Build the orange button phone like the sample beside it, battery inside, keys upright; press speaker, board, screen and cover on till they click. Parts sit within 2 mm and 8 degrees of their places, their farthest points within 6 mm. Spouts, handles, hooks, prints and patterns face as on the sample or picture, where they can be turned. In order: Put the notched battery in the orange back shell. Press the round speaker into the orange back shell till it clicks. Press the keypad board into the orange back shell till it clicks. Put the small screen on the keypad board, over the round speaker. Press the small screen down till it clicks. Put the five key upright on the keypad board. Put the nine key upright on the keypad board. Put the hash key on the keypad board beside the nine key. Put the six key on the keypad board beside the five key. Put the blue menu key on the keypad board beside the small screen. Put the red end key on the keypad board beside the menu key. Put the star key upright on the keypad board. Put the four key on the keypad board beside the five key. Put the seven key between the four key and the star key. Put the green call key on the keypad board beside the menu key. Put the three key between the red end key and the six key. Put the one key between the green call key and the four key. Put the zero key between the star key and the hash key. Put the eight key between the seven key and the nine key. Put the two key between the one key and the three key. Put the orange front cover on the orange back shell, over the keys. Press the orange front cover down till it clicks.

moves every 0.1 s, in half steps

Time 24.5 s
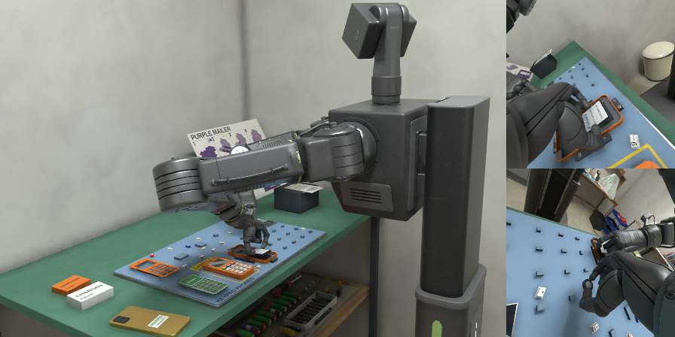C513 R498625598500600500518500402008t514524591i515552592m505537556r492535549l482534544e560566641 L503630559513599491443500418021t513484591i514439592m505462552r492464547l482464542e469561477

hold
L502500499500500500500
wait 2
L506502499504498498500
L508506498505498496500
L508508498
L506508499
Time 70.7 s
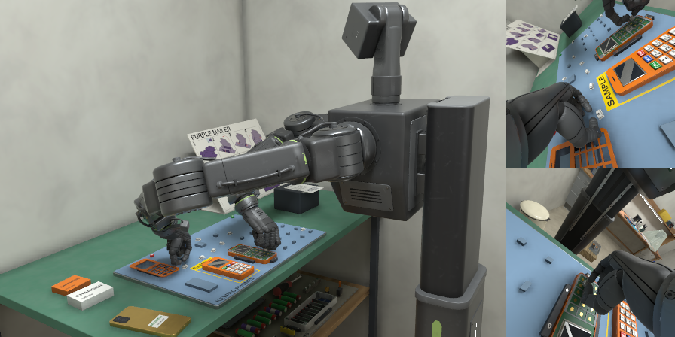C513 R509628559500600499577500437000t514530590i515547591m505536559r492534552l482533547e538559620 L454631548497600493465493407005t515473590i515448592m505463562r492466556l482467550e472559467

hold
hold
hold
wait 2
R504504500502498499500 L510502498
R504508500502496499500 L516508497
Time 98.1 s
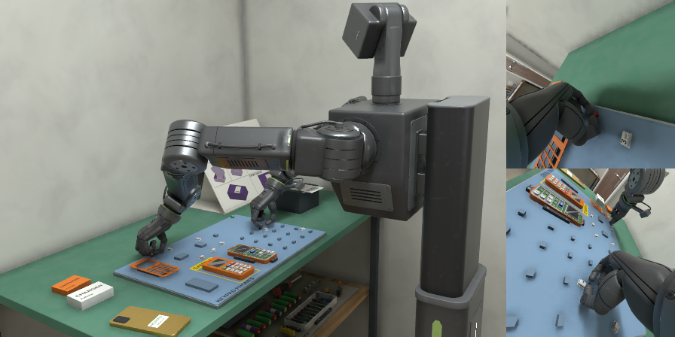C513 R508631612500600500413500450002t515529591i515551592m505536563r492534556l482533550e587554654 L431633566500600500596500528000t515470591i516453591m505464559r492466552l482467548e469549509

L501490497
L504480498500502500500
L511472499501514497500
L522468499501530493500
L534470497501554488500e492484442
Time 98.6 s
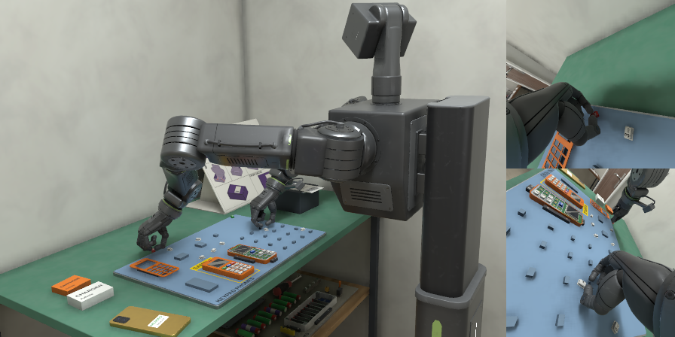C513 R508631612500600500413500450002t515529591i515551592m505536563r492534556l482533550e587554654 L433629566502600500598498518000t515470591i516453591m505464558r492466552l482467548e469546507

L546472498501574484500e493486428
L553478499500590480500e494502417
L558482501497598479500e497504424
L563486502495602480500e500504438
L565488502494604483500e502494453
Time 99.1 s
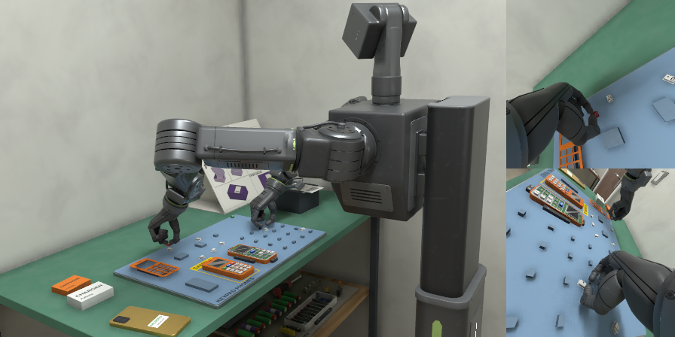C513 R508631612500600500413500450002t515529591i515551592m505536563r492534556l482533550e587554654 L445625566513599492589485457000t515470591i516453591m505464558r492466552l482467548e467545492

L565488502493604486500e503490468
L565490502491604486500e502488481
L566490504490604489500e501492493
L568492503492604493500e500498500
L570494503493606494500e500500504
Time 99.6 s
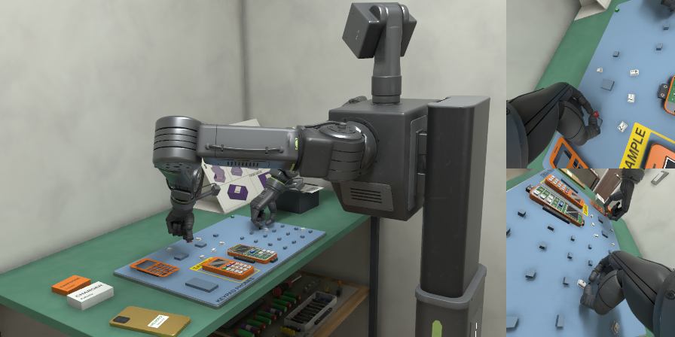C513 R508631612500600500413500450002t515529591i515551592m505536563r492534556l482533550e586554654 L458624566509597477537475411000t515470591i516453591m505464558r492466552l482467548e468543487

L570496503494606496500
L570498503496606497500
L571498500499604498500
L571500500502604499500
L570500498504604498500e497524512
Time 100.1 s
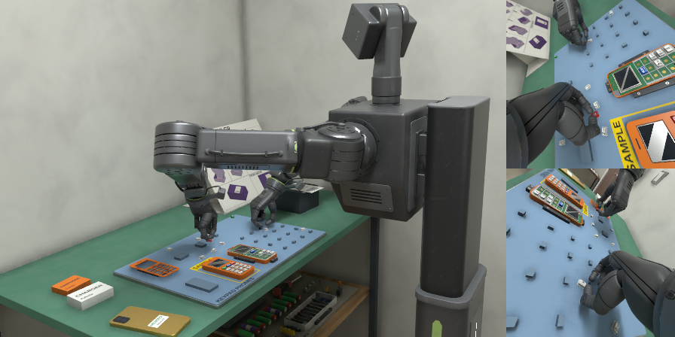C513 R508631612500600500413500450002t515529591i515551592m505536563r492534556l482533550e587554654 L471623566491596474468473409000t515470591i516453591m505464558r492466552l482467548e468545488

L570504498505604496500e498522519
L569504496507604492500
L567506497509604491500
L567506497509604487500t500497499m500499500l500499499
L565506498508606485500e500532542
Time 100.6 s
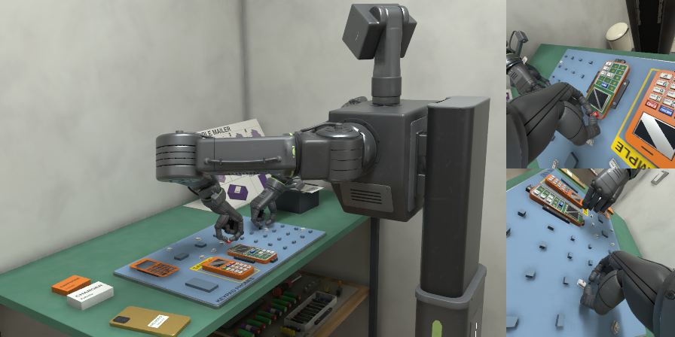C513 R508631612500600500413500450002t515529591i515551592m505536563r492534556l482533550e587554654 L484625566482598490414480453000t515469591i516452591m505463558r492466552l482467547e467551492

L565508496508606483500e501524555
L564508499504604480500e504518565
L564510499501602479500e507510576
L559510499499598478500e511494590
L555510499498590481500e516478594
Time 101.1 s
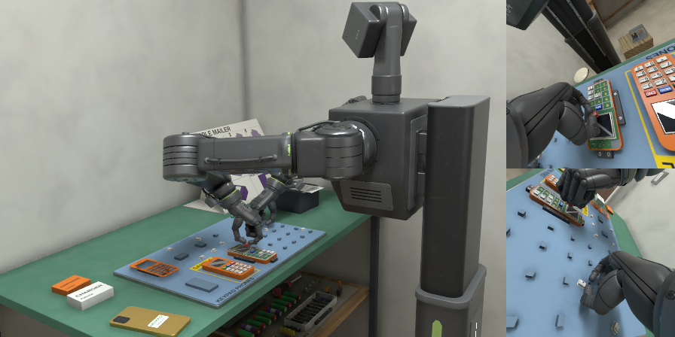C513 R508631612500600500413500450002t515529591i515551592m505536563r492534556l482533550e586553654 L497627566493600501403493522000t515469590i516452592m505463558r492466552l482466547e468554504

Re497502499 L544510499497572484500e518472586
Re497504499 L532508498497552488500e518474571
L519508498497532495500
L510508498
hold
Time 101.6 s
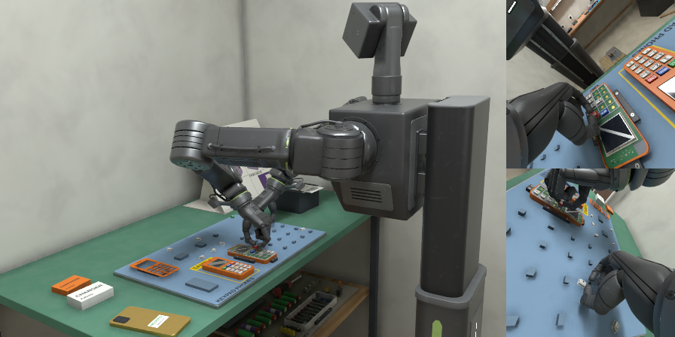C513 R508631612500600500413500450002t515529591i515551592m505536563r492534556l482533550e587554654 L502629566500600500413500550000t515469590i516452592m505463558r492466552l482466547e471549517

hold
hold
hold
R505504491 L500504500499502498500
R507508488 L501508502499504498500
R507510488500502500500 L501510502
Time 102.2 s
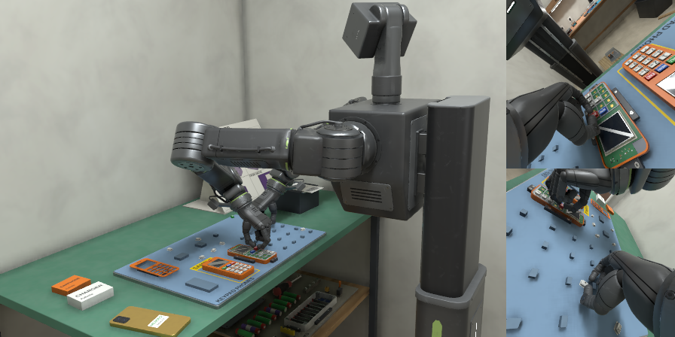C513 R508632611500600500413500450002t515529591i515551592m505536563r492534556l482533550e587554654 L502630566501600500414501551000t515469590i516452592m505463558r492466552l482466547e471550518

R505508491 L500508500
hold
R503502496500500500500 L501502497
hold
R501500497t500503500i500497500 Lt500499499i500502500
